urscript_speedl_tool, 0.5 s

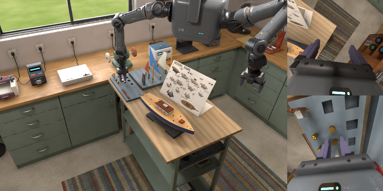R -184 1201 1806, 0 100 0, 89 0 46, 32. L 606 778 1103, 20 94 28, 77 3 -64, 94. Base. Camera 1237, 0 61 79, 100 0 0

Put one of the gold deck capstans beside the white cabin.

speedl(in_tool([0.000, 0.000, 0.002, 0.00, 0.00, 0.00]), a=5) # right
rq_move(247) # right
speedl(in_tool([0.000, 0.000, 0.000, 0.00, 0.00, 0.00]), a=5) # left
rq_move(0) # left
set_base([0.000, 0.000, 0.000])
